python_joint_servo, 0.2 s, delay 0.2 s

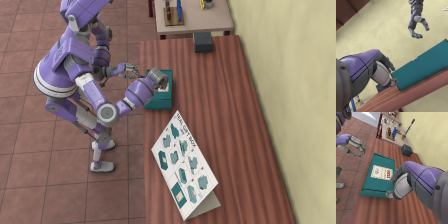R joints 76 60 -44 111 93 -75 -22, 451 -194 958, -11 -1 -99, 43 90 -6, 27, tips 15 26 124, 21 67 126, 4 68 125, -13 67 122. L joints 43 32 -102 118 -86 -97 96, 321 28 851, 86 -4 -50, -50 2 -87, 26, tips 15 -27 124, 21 -67 125, 4 -67 125, -13 -68 122. Torso joints 426. Base. Camera 421 -1482 2399, 4 62 -79, 100 -8 -2
right.servo_j([1.319, 1.054, -0.776, 1.929, 1.620, -1.312, -0.390])
right.gripper.move(0.027)
right.move_thumb(0.015, 0.026, 0.124)
right.move_index(0.021, 0.067, 0.126)
right.move_middle(0.004, 0.068, 0.125)
right.move_ring(-0.013, 0.067, 0.122)
left.servo_j([0.751, 0.560, -1.775, 2.055, -1.501, -1.691, 1.673])
left.gripper.move(0.026)
left.move_thumb(0.015, -0.027, 0.124)
left.move_index(0.021, -0.067, 0.125)
left.move_middle(0.004, -0.067, 0.125)
left.move_ring(-0.013, -0.068, 0.122)
torso.move(0.426)
base.move(0.000, 0.000, 0.000)

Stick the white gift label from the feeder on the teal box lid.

right.servo_j([1.325, 1.113, -0.777, 1.943, 1.662, -1.307, -0.394])
right.move_middle(0.004, 0.068, 0.126)
left.servo_j([0.749, 0.558, -1.775, 2.053, -1.501, -1.692, 1.673])
left.move_thumb(0.015, -0.026, 0.124)
left.move_index(0.021, -0.067, 0.126)
left.move_ring(-0.013, -0.068, 0.121)
